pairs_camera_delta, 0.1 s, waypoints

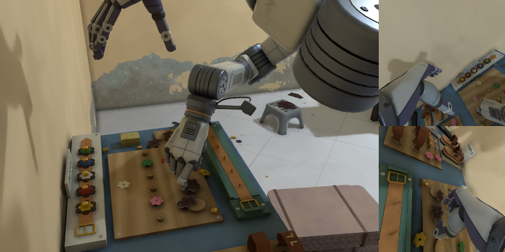R 0 120 864, -9 83 56, -37 49 -79, 29, tips 16 16 107, 16 77 108, 6 44 74, -10 40 66, -21 39 60. L -90 -132 640, 1 88 48, 99 -8 12, 96, tips 15 12 123, 21 -106 124, 4 -106 125, -13 -107 122, -28 -104 102. Base. Camera 546, -1 -88 -48

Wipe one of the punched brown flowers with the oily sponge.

R: position x=+2 y=+2 z=+1 rotation rx=+1.4 ry=+7.4 rz=+2.0 grip=+1 thumb thumb_x=+0 thumb_y=-1 thumb_z=+0 index index_x=+0 index_y=+0 index_z=+0 middle middle_x=+0 middle_y=+0 middle_z=+0 ring ring_x=+0 ring_y=+0 ring_z=+0 little little_x=+0 little_y=+0 little_z=+0 | base forward=+0 left=+0 turn_left=+0.0
